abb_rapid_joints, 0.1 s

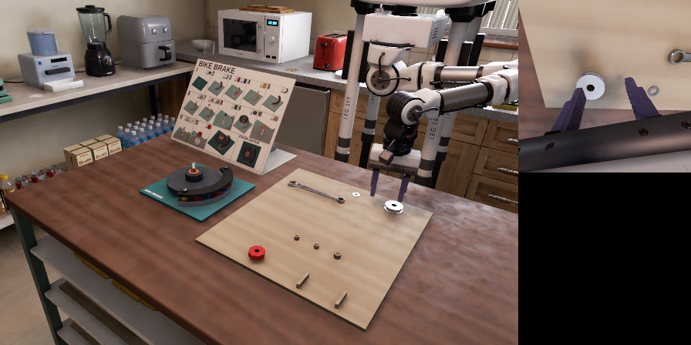R joints -89 100 92 129 83 82 127, 580 156 53, 0 0 -100, 25 -97 0, 56. Torso joints 660. Base. Camera 1441 361 536, -73 -51 -46, -58 81 2
MoveAbsJ [-89.1,99.7,92.0,128.7,83.3,82.4,126.6], vmax, fine, tool0;
g_MoveTo 55.8;
Set_torso [660.5];
Set_base [0.0,0.0,0.0];

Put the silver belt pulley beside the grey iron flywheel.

MoveAbsJ [-92.0,99.6,92.4,128.6,83.8,82.4,129.6], vmax, fine, tool0;
